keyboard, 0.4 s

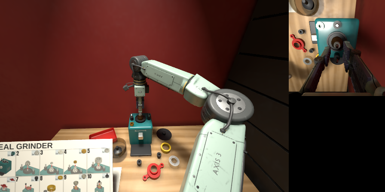R -24 340 494, 0 100 0, -4 0 100, 28. Base. Camera 577, 0 47 88, 100 0 0

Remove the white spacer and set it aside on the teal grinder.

> a1 f8
